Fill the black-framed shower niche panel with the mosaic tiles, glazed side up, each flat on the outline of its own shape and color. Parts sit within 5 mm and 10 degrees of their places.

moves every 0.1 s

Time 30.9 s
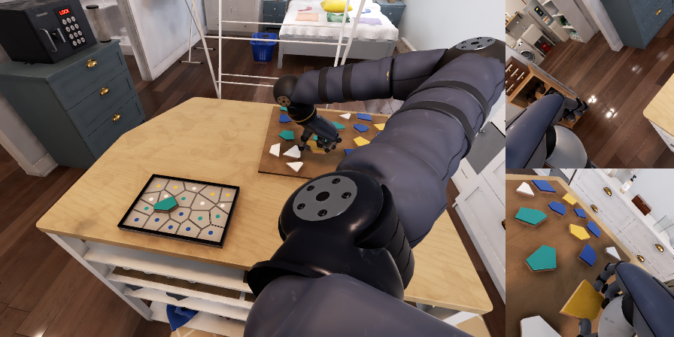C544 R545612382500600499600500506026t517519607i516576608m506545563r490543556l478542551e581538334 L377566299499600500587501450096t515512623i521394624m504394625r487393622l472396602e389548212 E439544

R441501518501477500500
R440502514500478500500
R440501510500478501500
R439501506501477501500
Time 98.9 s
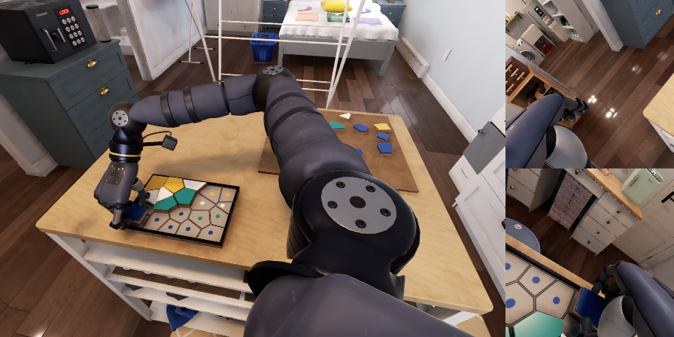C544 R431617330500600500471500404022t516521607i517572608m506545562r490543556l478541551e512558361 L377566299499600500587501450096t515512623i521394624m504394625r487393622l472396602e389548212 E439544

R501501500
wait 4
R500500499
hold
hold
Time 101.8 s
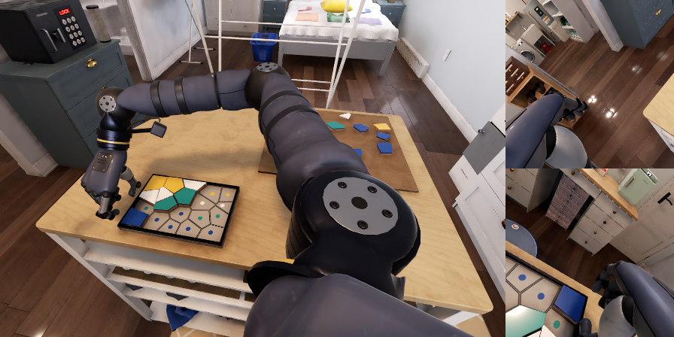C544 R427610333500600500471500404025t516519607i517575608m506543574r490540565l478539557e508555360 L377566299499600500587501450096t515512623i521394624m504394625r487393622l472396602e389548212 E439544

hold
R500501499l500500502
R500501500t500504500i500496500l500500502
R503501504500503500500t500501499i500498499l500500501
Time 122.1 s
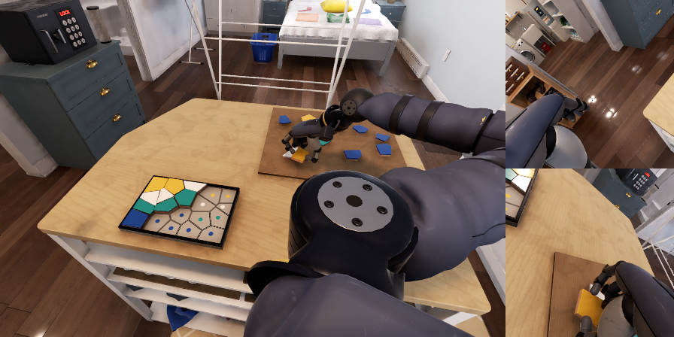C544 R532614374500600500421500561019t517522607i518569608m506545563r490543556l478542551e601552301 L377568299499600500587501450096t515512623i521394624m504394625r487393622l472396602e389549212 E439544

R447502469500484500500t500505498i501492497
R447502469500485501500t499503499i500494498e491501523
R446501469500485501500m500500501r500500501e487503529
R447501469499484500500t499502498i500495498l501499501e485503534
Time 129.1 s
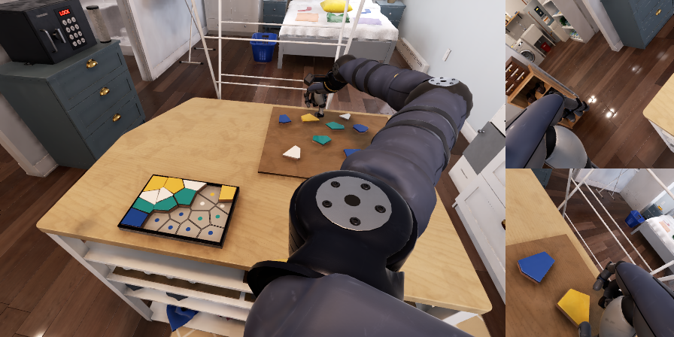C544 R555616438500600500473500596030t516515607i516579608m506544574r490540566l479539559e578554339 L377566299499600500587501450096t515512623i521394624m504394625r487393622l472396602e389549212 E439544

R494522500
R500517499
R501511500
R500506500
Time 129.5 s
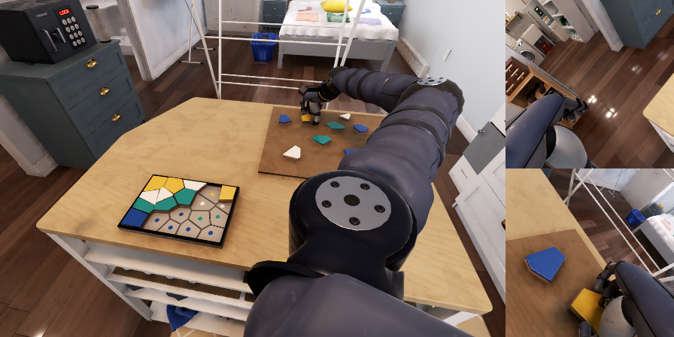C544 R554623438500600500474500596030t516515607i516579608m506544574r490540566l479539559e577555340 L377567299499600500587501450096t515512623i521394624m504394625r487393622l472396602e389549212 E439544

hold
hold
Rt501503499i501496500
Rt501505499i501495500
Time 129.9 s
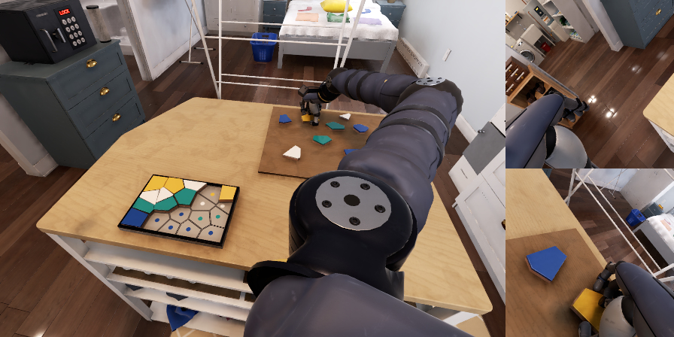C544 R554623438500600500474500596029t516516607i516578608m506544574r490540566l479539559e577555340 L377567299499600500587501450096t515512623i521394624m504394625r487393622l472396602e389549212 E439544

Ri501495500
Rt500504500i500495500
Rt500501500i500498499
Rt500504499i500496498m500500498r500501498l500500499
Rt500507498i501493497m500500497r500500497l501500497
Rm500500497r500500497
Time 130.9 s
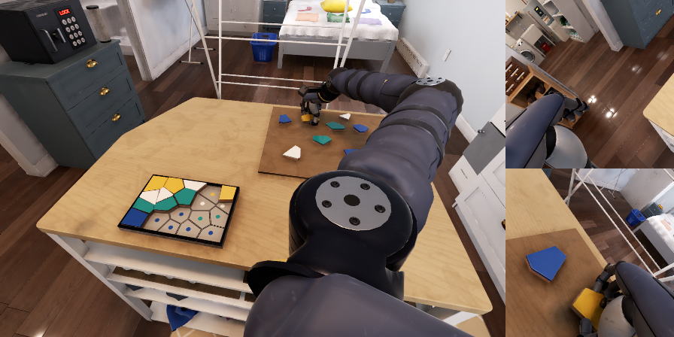C544 R554623438500600500474500596024t516519607i516574608m506544569r491540560l479540555e577555340 L377567299499600500587501450096t515512623i521394624m504394625r487393622l472396602e389549212 E439544

hold
R500500500m500500497r500501498l500501498
R500494500
R500488499m500500497r499501498l500501498
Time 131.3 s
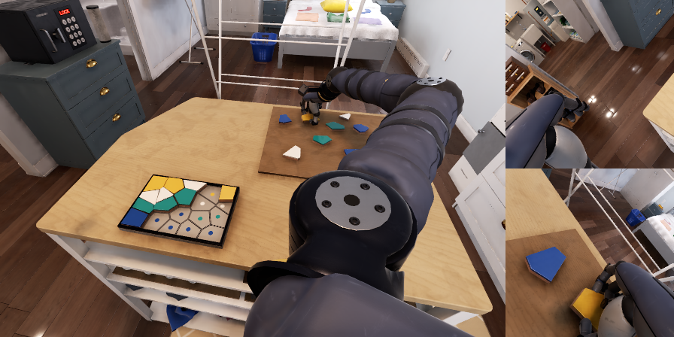C544 R554622438500600500474500596024t516519607i516574608m506544565r491541558l479541552e577555340 L377567299499600500587501450096t515512623i521394624m504394625r487393622l472396602e389549212 E439544

R496484496500501500500
R492483491500502500500
R485486482500504500500t501508498m500501499r500502499
R477490474500506500500e515492484
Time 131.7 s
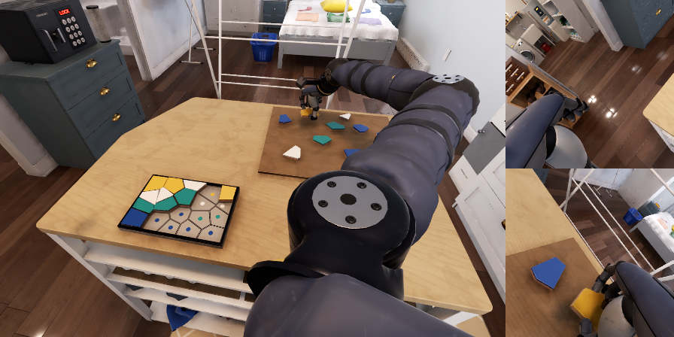C544 R550615434500600500477500597024t516519607i516574608m506544563r490542556l478541551e581552336 L377567299499600500587501450096t515512623i521394624m504394625r487393622l472396602e389549212 E439544

R469493465500508500500
R463496459500509500500
R461499456500510500500
R460500455500510500500
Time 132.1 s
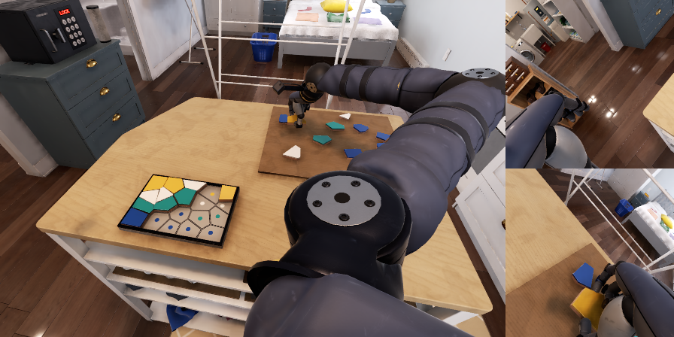C544 R535612418501600500489500599024t517519607i516574608m506545563r490543556l478541551e585547331 L377566299499600500587501450096t515512623i521394624m504394625r487393622l472396602e389548212 E439544

R460501456499510501500e501501499
R460502456499510501500
R460502456499510500500
R460502455499510500500
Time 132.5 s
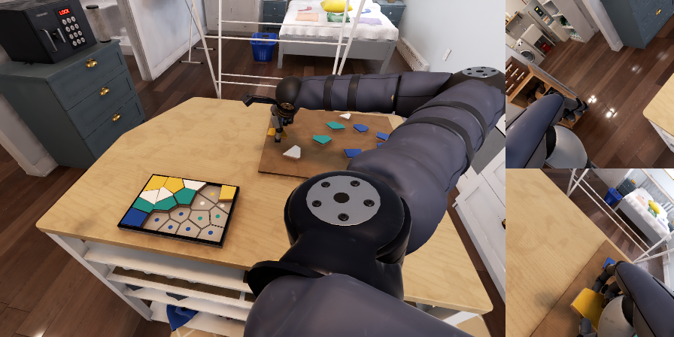C544 R517612399500600501504499600024t517519607i516574608m506545563r490543556l478541551e584547332 L377566299499600500587501450096t515512623i521394624m504394625r487393622l472396602e389548212 E439544

R460502455499510500500
R460502455499510500500
R460502456499510500500
R460502456499510499500
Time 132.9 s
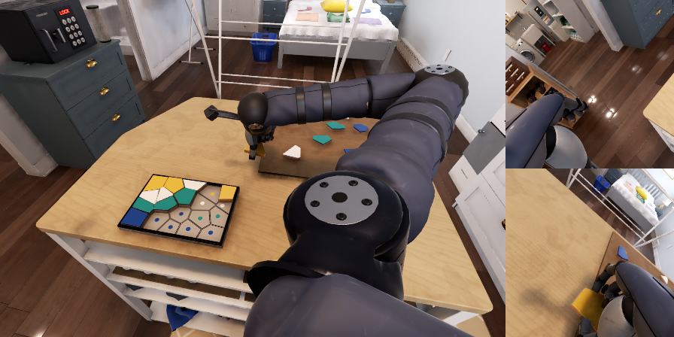C544 R500612380499600501519499598024t517519607i516574608m506545563r490543556l478541551e574551342 L377566299499600500587501450096t515512623i521394624m504394625r487393622l472396602e389548212 E439544

R460502455499510499500
R460502455499510499500
R461503457498510499500
R464504460499509500500e440514522
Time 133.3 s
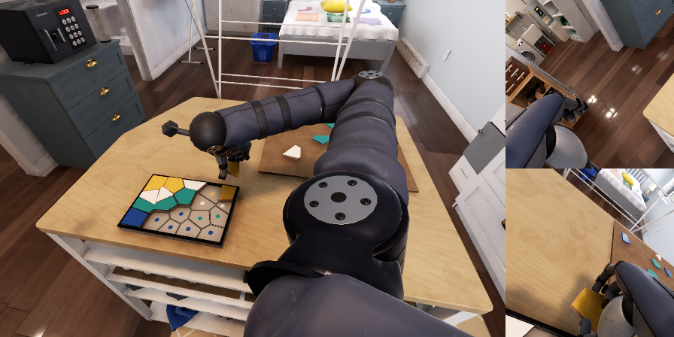C544 R483612361500600501534499594024t517519607i516574608m506545563r490543556l478541551e552559355 L377566299499600500587501450096t515512623i521394624m504394625r487393622l472396602e389548212 E439544

R470506467499507500500e447505515
R477506475499505499500e456495510
R487506484499503499500
R494506493
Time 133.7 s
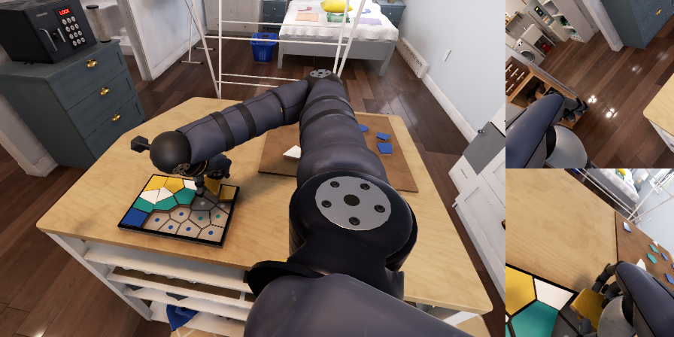C544 R473614351500600501541500591024t517519607i516574608m506545563r490543556l478541551e534559360 L378566299499600500587501450096t515512623i521394624m504394625r487393622l472396602e389548212 E439544

R498508497499501500500
R499509499
R500506500
hold
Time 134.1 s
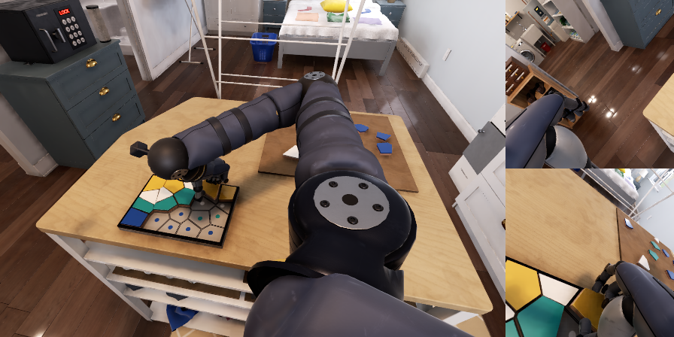C544 R472617350500600500542500591024t517519607i516574608m506545563r490543556l478541551e533560360 L377566299499600500587501450096t515512623i521394624m504394625r487393622l472396602e389548212 E439544

hold
hold
R500503499
R500504499t499508497
R500505500
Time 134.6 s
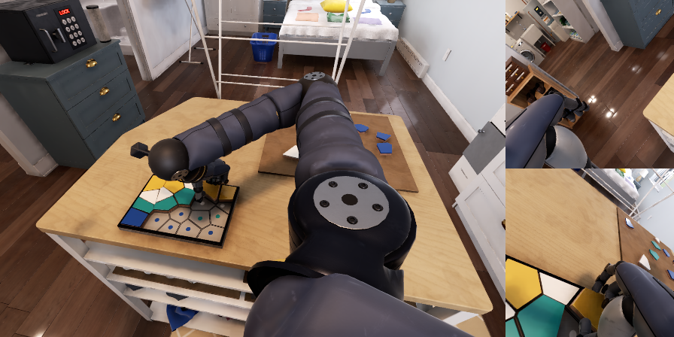C544 R472618350500600500542500591024t517520607i516574608m506545563r490543556l478541551e533561360 L377566299499600500587501450096t515512623i521394624m504394625r487393622l472396602e389548212 E439544

R500506500
R500505500
R500504501
R501504502
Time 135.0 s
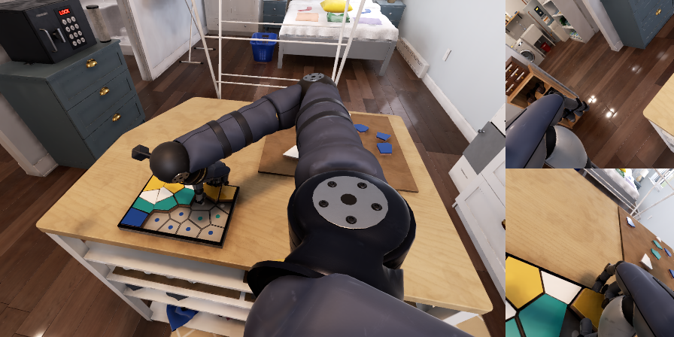C544 R472620350500600500542500591024t516520607i516574608m506545563r490543556l478541551e532561360 L377566299499600500587501450096t515512623i521394624m504394625r487393622l472396602e389548212 E439544

R501504502t500505498i501494498
Rt500502500i500498500
Rt500499500i500501500
R500501500t499498501i500502500
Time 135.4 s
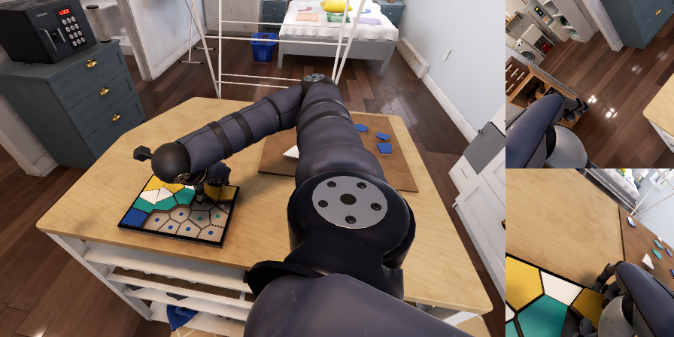C544 R472620350500600500542500591025t516519607i516574608m506545563r490543556l478541551e533561360 L377566299499600500587501450096t515512623i521394624m504394625r487393622l472396602e389548212 E439544

Rt499498501i500503500
Rt500498500
Rt501500500
hold
R500500500
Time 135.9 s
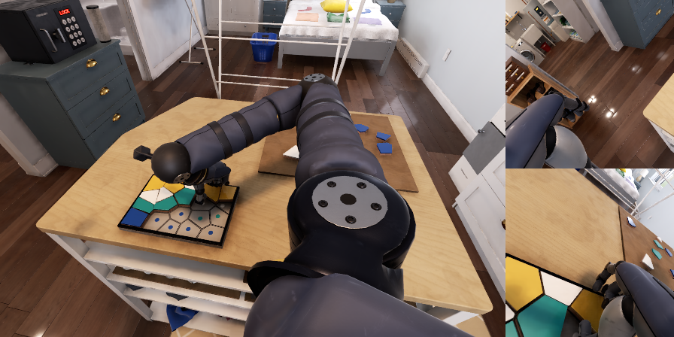C544 R472620351500600500542500591028t516518607i516577608m506545563r490543556l478541551e533561360 L377566299499600500587501450096t515512623i521394624m504394625r487393622l472396602e389548212 E439544

R500494500
R501487499m500499503r500499502l500499501
R507479493t500499500m500499507r500497503l501497503e506485501
R513475488t500499499m500498507r500498506l500498505e507474500 Le501497502
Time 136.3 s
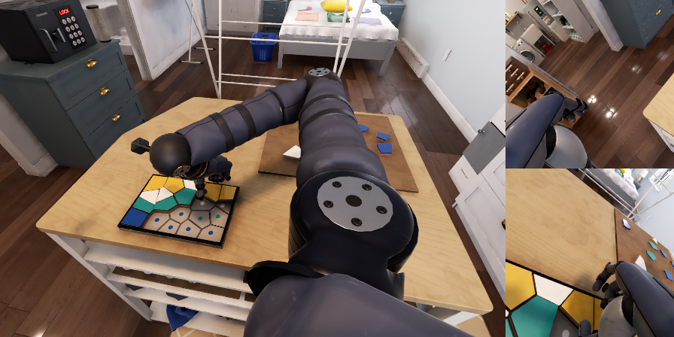C544 R474613349500600500542500591027t516517607i516577608m506543568r490541558l479539553e534559360 L377566299499600500587501450096t515512623i521394624m504394625r487393622l472396602e389548212 E439544

R510483490i500500499m500500506r500499504e506479500
R504494496m500500505l500500502
R501501500500500499500r500500502l501500502
hold
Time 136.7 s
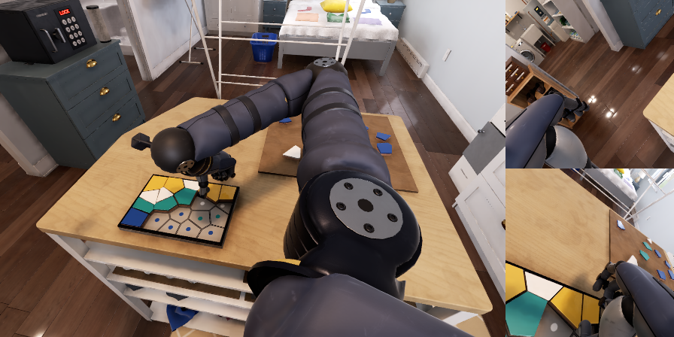C544 R476610347500600500542500591027t516517606i516577607m506543574r490540563l479539557e535554360 L377567299499600500587501450096t515512623i521394624m504394625r487393622l472396602e389548212 E439544

R500502501500499500500t500498500i500501500r500500502
R505501503500497500500r500500502l500500502
R511500507500495500500r500500502
R521500514500490500500t500499500r500500502
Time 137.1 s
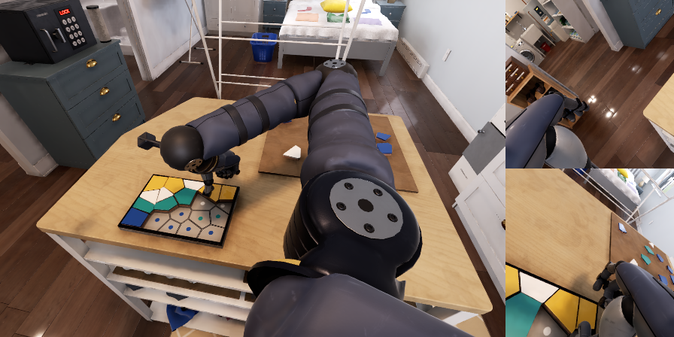C544 R479610349500600500536500593029t516516607i516578607m506543574r490540565l479539559e540554359 L377567299499600500587501450096t515512623i521394624m504394625r487393622l472396602e389549212 E439544

R530501522500485500500l500500501
R540501529500481501500
R547500534500477501500e591515446
R550500536500475500500e585516434
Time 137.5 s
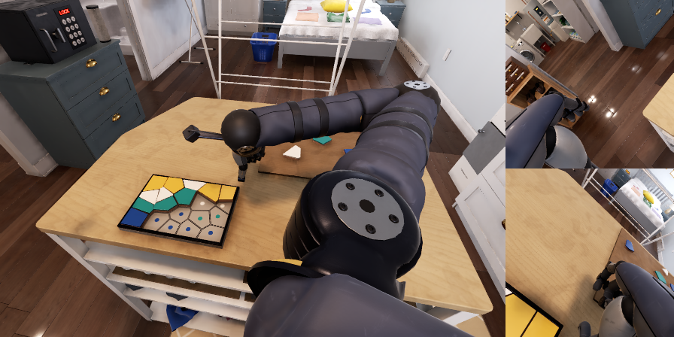C544 R497610362500600499507501600030t516515607i516578607m506543574r490540566l478539560e572558344 L377566299499600500587501450096t515512623i521394624m504394625r487393622l472396602e389548212 E439544

R551500537500474500500e572514427
R552500538500474501500e554509429
R552501538501474501500e539504438
R551501538501475501500e525498454
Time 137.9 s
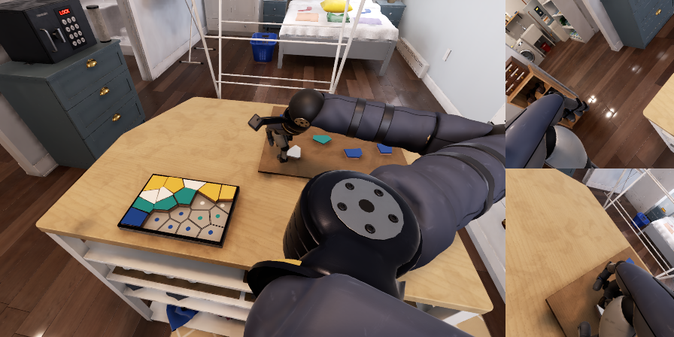C544 R520609378501600499469501595030t516515607i516578607m506543574r490540566l478539560e595562315 L377566299499600500587501450096t515512623i521394624m504394625r487393622l472396602e389548212 E439544

R547501536501477501500e514498470
R539502530501481501500e506499485
R530504523501485501500
R518505514501490500500
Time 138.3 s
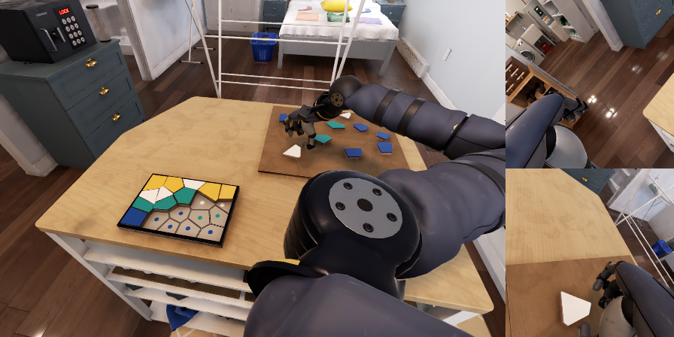C544 R536610389500600500445500584030t516515607i516578607m506543574r490540566l478539560e599561307 L377566299499600500587501450096t515512623i521394624m504394625r487393622l472396602e389548212 E439544

R509504507501495500500
R503503502500498500500
hold
R500501500
hold
R499502499
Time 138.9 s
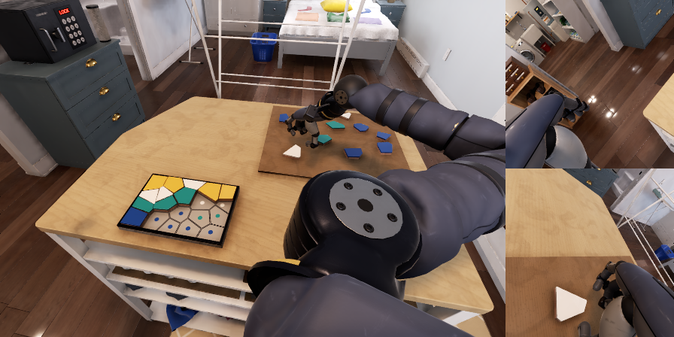C544 R537611390500600500443500582030t516515607i516578607m506543574r490540566l478539560e599562307 L377566299499600500587501450096t515512623i521394624m504394625r487393622l472396602e389548212 E439544

R492510494
R486520488
R488523490
R495521496
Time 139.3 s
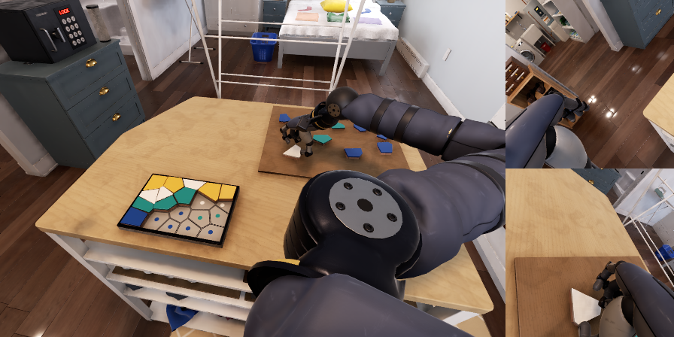C544 R533617387500600500443500582030t516515607i516578607m506543574r490540566l478539560e599562307 L377566299499600500587501450096t515512623i521394624m504394625r487393622l472396602e389548212 E439544

R499517499e500505499
R500512500
R500507500
hold
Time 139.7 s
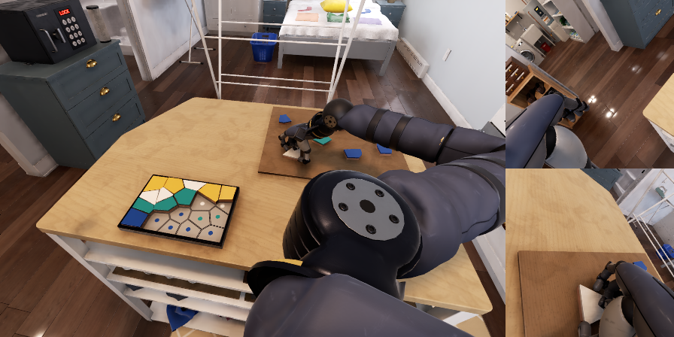C544 R532623387500600500443500582030t516515607i516578607m506543574r490540566l478539560e599564308 L377567299499600500587501450096t515512623i521394624m504394625r487393622l472396602e389549212 E439544

R500501500
Rt500503499i500497500
Rt500505499i500495500
hold
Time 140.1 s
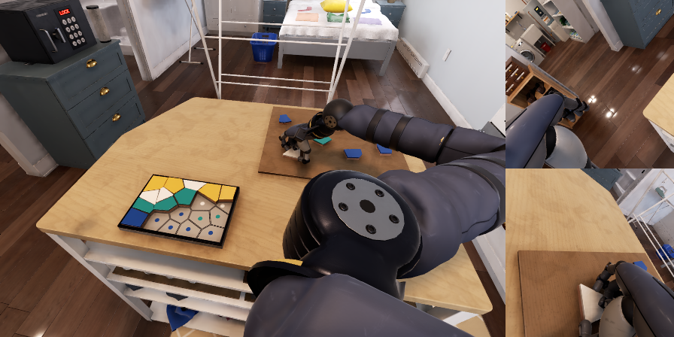C544 R533623387500600500443500582026t516518606i516575607m506543574r490540566l478539560e599564308 L377567299499600500587501450096t515512623i521394624m504394625r487393622l472396602e389549212 E439544

Rt500501500i500499500
Rt500504500i500497499m500500499r500500499l501500499
Rt501507499i501494498m500500497r500500497l501500497
Ri501493498
Rt501508498i501492498m500500497r500500497l501500497
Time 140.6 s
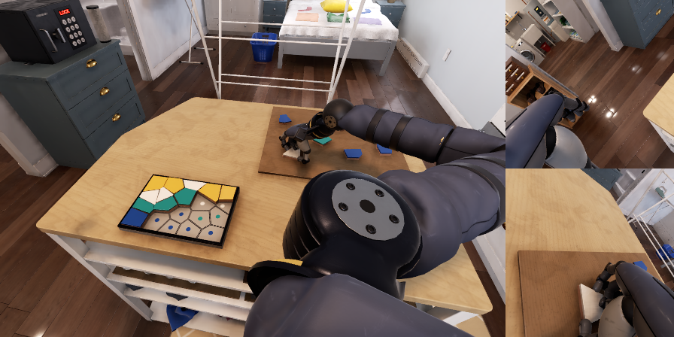C544 R533623387500600500443500582025t516519607i516575607m506543571r490540563l479539557e599564307 L377567299499600500587501450096t515512623i521394624m504394625r487393622l472396602e389549212 E439544

Rm500500497r500500497l501500497
Rt500508498m500500497r500500497
Rm500500497r500500497l500500498
R500500500
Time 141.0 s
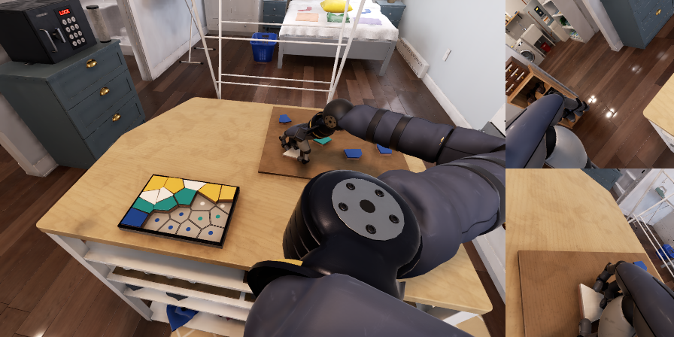C544 R533623387500600500443500582025t517519607i516575607m506543568r490540560l479539554e599564308 L377567299499600500587501450096t515512623i521394624m504394625r487393622l472396602e389549212 E439544

R500494500m500500497r500501497l500501498
R499488499
R496485496500503500500
R491484493500506500500m500501498r499501499l500501499
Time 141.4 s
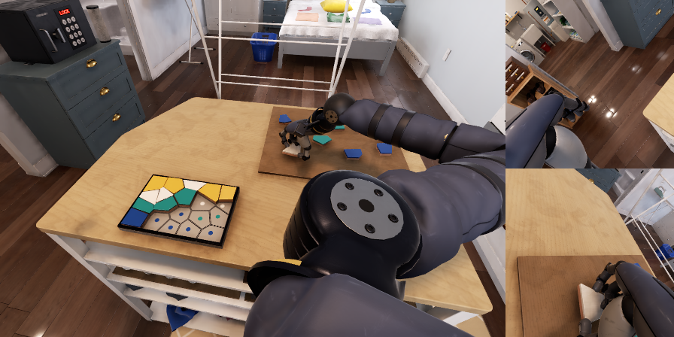C544 R532618386500600500444500583025t516519607i516575607m506543565r491541557l479540552e599563307 L377567299499600500587501450096t515512623i521394624m504394625r487393622l472396602e389549212 E439544

R482486487500511499500e499500503
R472490480500516499500
R462494474500522500500m500501499r500501499l500501499
R456497468499527500500e482503536
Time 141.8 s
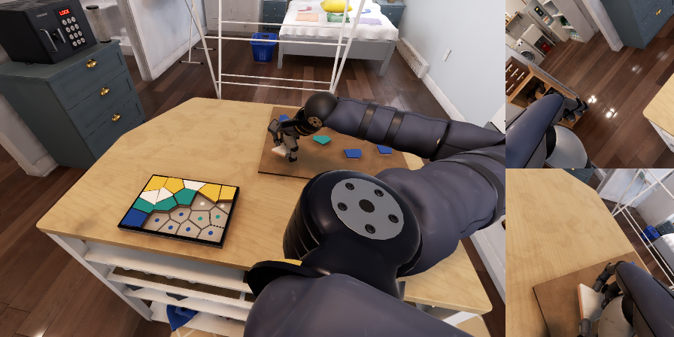C544 R521613378500600500465500594026t516519607i516575607m506545563r490542557l479541551e597563312 L377567299499600500587501450096t515512623i521394624m504394625r487393622l472396602e389549212 E439544

R452499466500530500500e469502553
R451500466500530500500e454495566
R451501466500530500500e437489573
R452502465500530499500
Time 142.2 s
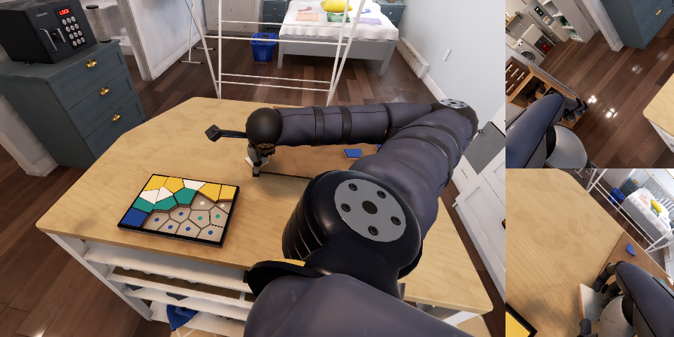C544 R500612364499600500508500600026t516519607i516575607m506545563r490542556l478542551e579561338 L377566299499600500587501450096t515512623i521394624m504394625r487393622l472396602e389548212 E439544

R451501465500530499500
R451501465499530499500
R453502466499529499500
R456504467499527499500e409484515
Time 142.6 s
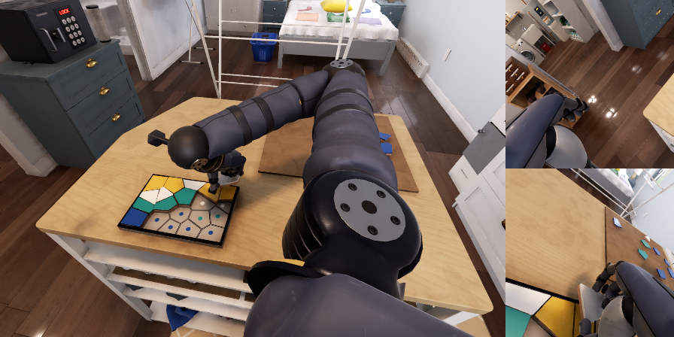C544 R479612350499600501549499587026t516519607i516575607m506545563r490542556l478542551e538553360 L378566299499600500587501450096t515512623i521394624m504394625r487393622l472396602e389548212 E439544

R464505472499523499500e427483504
R472505479499518500500e448482498
R483506487499511500500
R492506494499505500500
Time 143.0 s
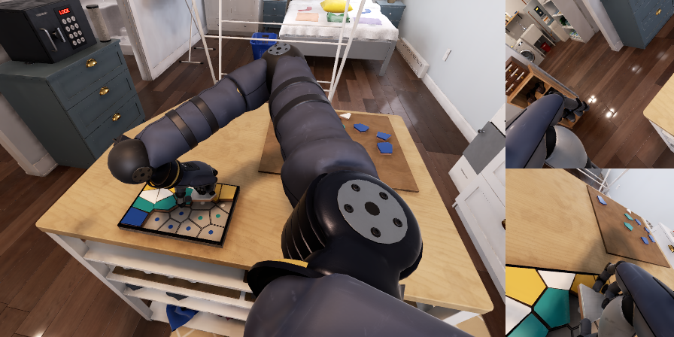C544 R467614341500600501571499571026t516519607i516575607m506545563r490542556l478542551e514548361 L378566299499600500587501450096t515512623i521394624m504394625r487393622l472396602e389548212 E439544

R497508498499502500500e496504500
R500508499e501508501
R500506500e502507501
hold
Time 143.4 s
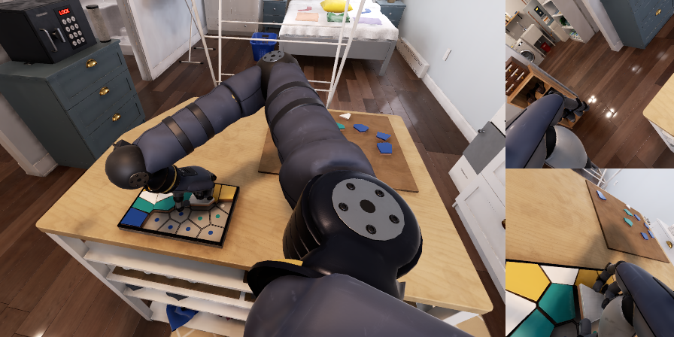C544 R466617340500600500572500569026t516519607i516575607m506545563r490542556l478542551e512551361 L377566299499600500587501450096t515512623i521394624m504394625r487393622l472396602e389548212 E439544

hold
hold
R501503499e503504501
R501505499e503508501
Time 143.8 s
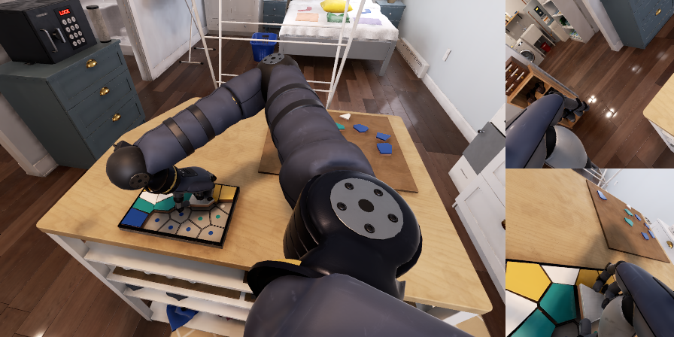C544 R466618340500600500572500569026t516519607i516575607m506545563r490542556l478542551e513553361 L377567299499600500587501450096t515512623i521394624m504394625r487393622l472396602e389549212 E439544

R500506499e502508501
R500505500
R499504500
R499503501e500494500
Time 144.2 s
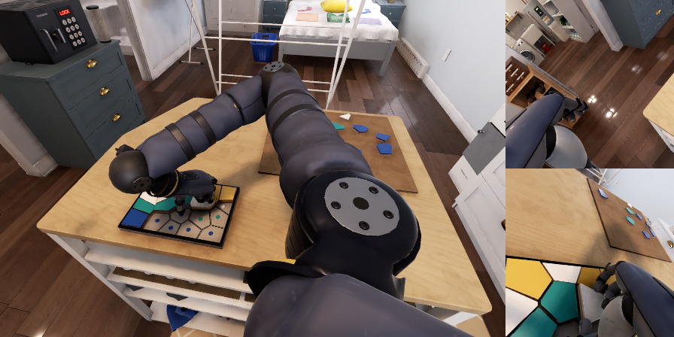C544 R466620340500600500572500569026t516519607i516575607m506545563r490542556l478542551e513556361 L377567299499600500587501450096t515512623i521394624m504394625r487393622l472396602e389549212 E439544

R499502502e500492500
Rt500506499i501494498r500501500e500491500
R500501501t500502500i500498500r500501500
Rt500499500i500501500r500499500
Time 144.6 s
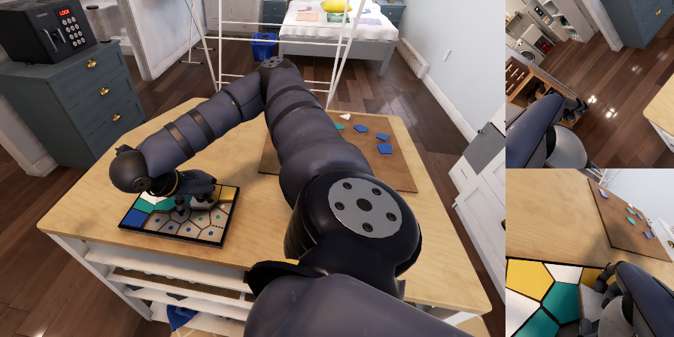C544 R465620341500600500572500570026t516519607i516575607m506545563r490543556l478542551e512553361 L377567299499600500587501450096t515512623i521394624m504394625r487393622l472396602e389549212 E439544

Rt500498500i500502500r500499500
Rt499498501i500502500
Rt500498500m500500501
Rt500499500m500499505r500498503l500499503
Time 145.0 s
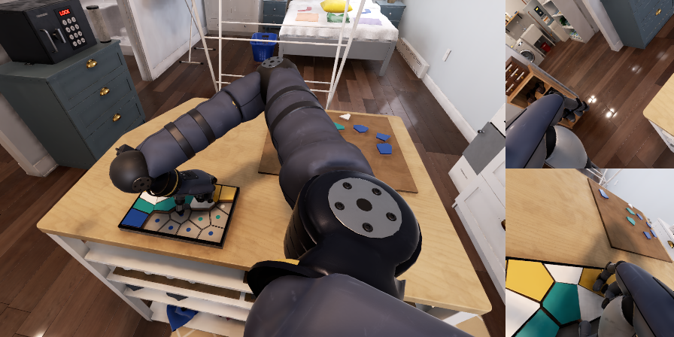C544 R465620341500600500572500569030t516516607i516578608m506545563r490542556l478542551e512553361 L377567299499600500587501450096t515512623i521394624m504394625r487393622l472396602e389549212 E439544

Ri500501500m500499506r500499506
R500500500m500500506r500499505l501498506
R500494500m500500506l500499504e502491500
R501487499m500499505r500500502l500500503e502486499
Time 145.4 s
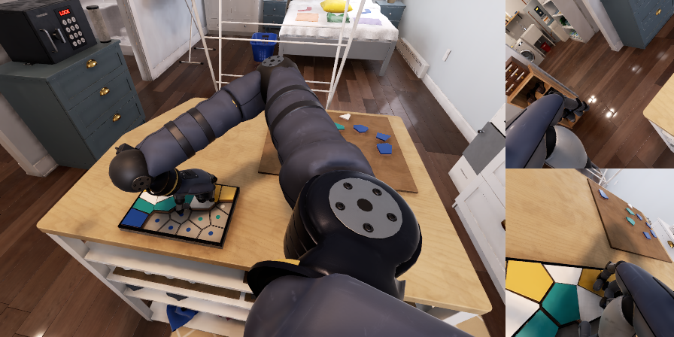C544 R465619341500600500572500569030t516516607i516578608m506544571r490540562l479539556e512552361 L377567299499600500587501450096t515512623i521394624m504394625r487393622l472396602e389549212 E439544

R507481495499500500500r500500502l500500502e508489500
R509484494m500500502r500500502
R506493497r500500502l500500502
Rr500500502
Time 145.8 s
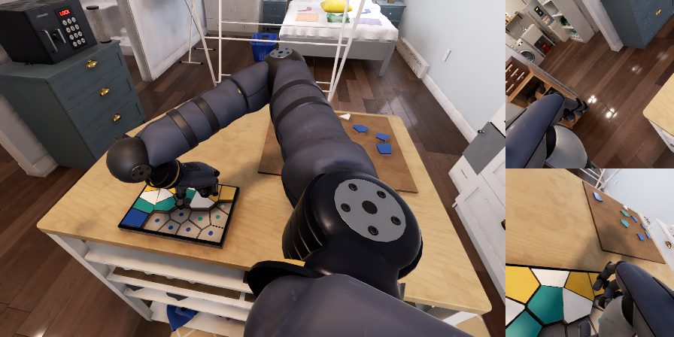C544 R468613339500600499572501569030t516516607i516578608m506544574r490540564l478539559e515549361 L377567299499600500587501450096t515512623i521394624m504394625r487393622l472396602e389549212 E439544

Rl501500501
hold
Rt500502499i500496500
R503501504t500501500i500498499
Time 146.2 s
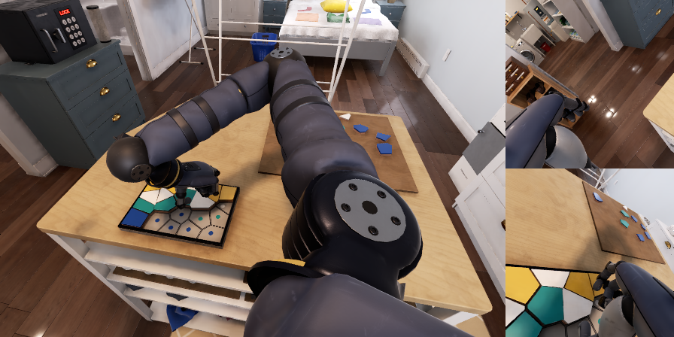C544 R468613340500600499572501569029t516516607i516578608m506544574r490540566l479540560e515549361 L377567299499600500587501450096t515512623i521394624m504394625r487393622l472396602e389549212 E439544

R507501511501499500500t500504499i500495499m500500498r500500499l500500499
R514500522t500502500i500499500m500499500r500500501l500499500e526491500
R521499531500499500500t500504499i500497500m500500499r500500499l500500499e538490499
R528499541500498500500t500501500i500500501m500500501r500500501l500500501
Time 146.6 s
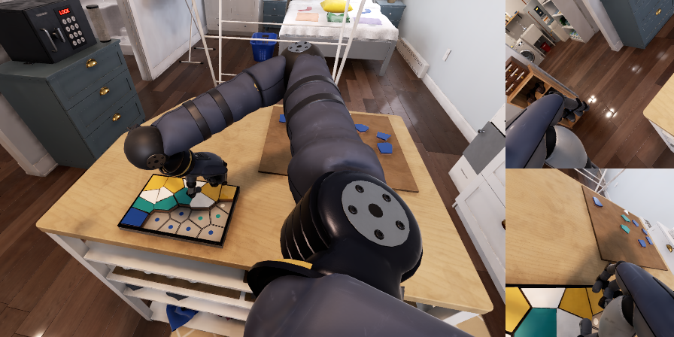C544 R474611348500600500571500570024t516520606i516574607m506543574r490540566l479539559e526547361 L377566299499600500587501450096t515512623i521394624m504394625r487393622l472396602e389548212 E439544

R535499548t500501500i500497500m500501500r499500500l500501500
R540500550500498500500t500499500i500501500m500500501r500500501l500500501
R542500549501498500500i500501500
R543499547501498500500
